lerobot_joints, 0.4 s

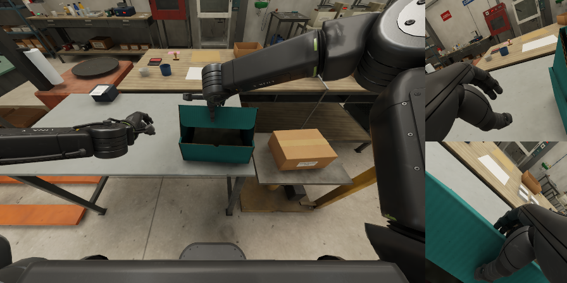R joints 122 13 -122 99 -106 61 -84, 560 0 238, 6 0 -100, 100 -6 6, 64, tips 12 0 105, 17 77 106, 3 77 105, -10 74 102, -24 75 92. L joints 118 66 -130 137 23 -67 122, 503 227 213, 43 -21 -88, -86 -40 -33, 31, tips 13 -17 105, 20 -61 105, 5 -60 106, -8 -34 55, -18 -32 50. Torso joints 762. Base. Head 0 50. Camera 130 1 578, 64 0 -77, 0 -100 0
{"right_j1.pos": 121.8, "right_j2.pos": 12.8, "right_j3.pos": -121.7, "right_j4.pos": 99.2, "right_j5.pos": -105.7, "right_j6.pos": 61.0, "right_j7.pos": -84.3, "right_grip.pos": 80, "right_thumb_x.pos": 12.4, "right_thumb_y.pos": 0.2, "right_thumb_z.pos": 104.7, "right_index_x.pos": 17.3, "right_index_y.pos": 77.0, "right_index_z.pos": 105.7, "right_middle_x.pos": 3.5, "right_middle_y.pos": 77.2, "right_middle_z.pos": 105.2, "right_ring_x.pos": -10.5, "right_ring_y.pos": 74.1, "right_ring_z.pos": 102.3, "right_little_x.pos": -23.6, "right_little_y.pos": 74.9, "right_little_z.pos": 91.8, "left_j1.pos": 118.1, "left_j2.pos": 65.7, "left_j3.pos": -130.4, "left_j4.pos": 137.3, "left_j5.pos": 22.9, "left_j6.pos": -66.8, "left_j7.pos": 121.9, "left_grip.pos": 38, "left_thumb_x.pos": 13.1, "left_thumb_y.pos": -17.4, "left_thumb_z.pos": 104.8, "left_index_x.pos": 19.6, "left_index_y.pos": -60.8, "left_index_z.pos": 104.8, "left_middle_x.pos": 5.0, "left_middle_y.pos": -60.5, "left_middle_z.pos": 105.6, "left_ring_x.pos": -8.0, "left_ring_y.pos": -34.0, "left_ring_z.pos": 55.1, "left_little_x.pos": -18.1, "left_little_y.pos": -32.3, "left_little_z.pos": 49.6, "t1.pos": 762.3, "forward.pos": 0.0, "left.pos": 0.0, "turn_left.pos": 0.0, "pan.pos": 0.0, "tilt.pos": 49.9}

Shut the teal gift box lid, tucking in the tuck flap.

{"right_j1.pos": 121.7, "right_j2.pos": 12.7, "right_j3.pos": -121.8, "right_j4.pos": 99.0, "right_j5.pos": -105.9, "right_j6.pos": 60.9, "right_j7.pos": -84.3, "right_grip.pos": 61, "right_thumb_x.pos": 13.3, "right_thumb_y.pos": 7.9, "right_thumb_z.pos": 105.4, "right_index_x.pos": 17.3, "right_index_y.pos": 75.0, "right_index_z.pos": 106.0, "right_middle_x.pos": 3.5, "right_middle_y.pos": 76.3, "right_middle_z.pos": 105.2, "right_ring_x.pos": -10.5, "right_ring_y.pos": 73.6, "right_ring_z.pos": 102.3, "right_little_x.pos": -23.6, "right_little_y.pos": 75.4, "right_little_z.pos": 91.4, "left_j1.pos": 112.1, "left_j2.pos": 75.2, "left_j3.pos": -125.6, "left_j4.pos": 135.1, "left_j5.pos": 12.8, "left_j6.pos": -57.8, "left_j7.pos": 104.6, "left_grip.pos": 38, "left_thumb_x.pos": 13.1, "left_thumb_y.pos": -17.5, "left_thumb_z.pos": 104.8, "left_index_x.pos": 19.9, "left_index_y.pos": -61.3, "left_index_z.pos": 105.1, "left_middle_x.pos": 5.0, "left_middle_y.pos": -60.4, "left_middle_z.pos": 105.6, "left_ring_x.pos": -8.0, "left_ring_y.pos": -34.0, "left_ring_z.pos": 55.2, "left_little_x.pos": -18.0, "left_little_y.pos": -32.3, "left_little_z.pos": 49.6, "t1.pos": 761.7, "forward.pos": 0.1, "left.pos": 0.0, "turn_left.pos": 0.0, "pan.pos": 0.2, "tilt.pos": 50.0}
